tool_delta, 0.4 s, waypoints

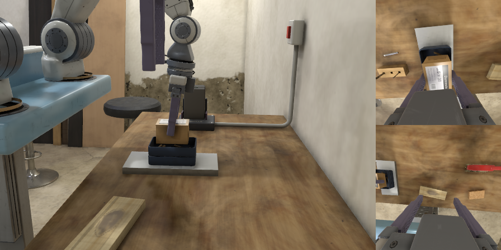R -50 52 553, 0 100 0, -8 0 -100, 80. L -39 258 904, -14 99 1, -5 0 -100, 59. Camera 367, 0 27 96, 100 -1 0

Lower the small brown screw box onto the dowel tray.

R500500500 L503500521499500501497
